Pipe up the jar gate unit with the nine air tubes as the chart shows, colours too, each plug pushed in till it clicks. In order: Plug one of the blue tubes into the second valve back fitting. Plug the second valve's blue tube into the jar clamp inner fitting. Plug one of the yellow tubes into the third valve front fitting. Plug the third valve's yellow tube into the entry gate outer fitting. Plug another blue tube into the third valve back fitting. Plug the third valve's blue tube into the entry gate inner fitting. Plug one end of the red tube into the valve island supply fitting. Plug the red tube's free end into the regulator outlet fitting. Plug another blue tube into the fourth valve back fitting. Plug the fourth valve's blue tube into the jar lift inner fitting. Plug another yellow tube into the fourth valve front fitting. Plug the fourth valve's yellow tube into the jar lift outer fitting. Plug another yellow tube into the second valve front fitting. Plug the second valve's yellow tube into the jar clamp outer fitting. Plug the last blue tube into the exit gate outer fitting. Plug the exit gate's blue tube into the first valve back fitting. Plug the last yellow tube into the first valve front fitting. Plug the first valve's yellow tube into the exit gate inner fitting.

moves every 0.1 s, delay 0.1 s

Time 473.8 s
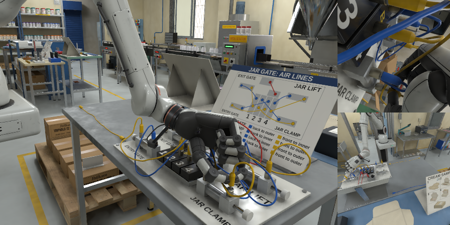C517 R534574378528544415594504533000t524552655i526578657m510564588r486561579l469559572e442446422

R496511499
R495513499
Rt505522488i505478486
hold
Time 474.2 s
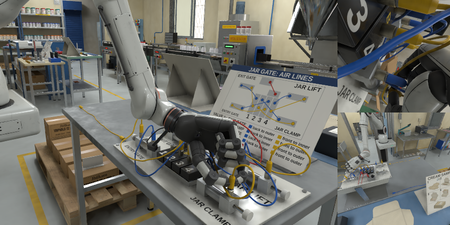C517 R534576378528544415594504533000t523552654i526578657m510564588r486561579l469559572e443448422

hold
R497506499t502512494i502488493
R497504499501500500500t501500500i500499500
R498503500t500499500i500501500
R498501500t501498500i500502500
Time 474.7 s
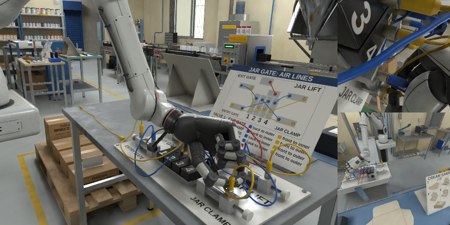C517 R534577379528545415594503533000t523552654i526579657m510564588r486561579l469559572e443448422

R498497501t500497500i500502500
R497491505t500497500i500503500
R496480509t501492500i499510499m500498506r500497504l501498504
R495468512t501494500i499509499m500497510r500496505
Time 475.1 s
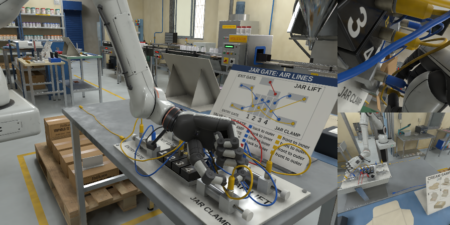C517 R533575380528545415594503533004t523548654i526582657m510564589r486561580l469559572e442447422

R495456511t501497500m499497511r500499507l501498508
R496450509500499501500i500501500m499500509r500499505l501499506
R497448511501499501500m499501506l500499503
R497452519501499500500m500500503r500500503l500500502
